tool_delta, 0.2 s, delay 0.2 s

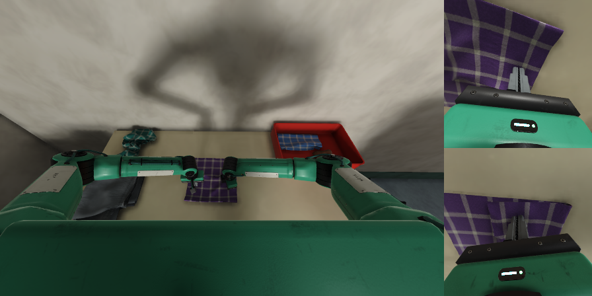R 39 802 320, 0 100 1, 23 1 -97, 3. L -148 802 323, 0 100 0, -100 0 -4, 2. Base. Head 0 54. Camera 816, 0 82 58, 100 0 0

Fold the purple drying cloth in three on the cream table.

R497519502500500500504 L520501502500500500504 B500500500 E499500
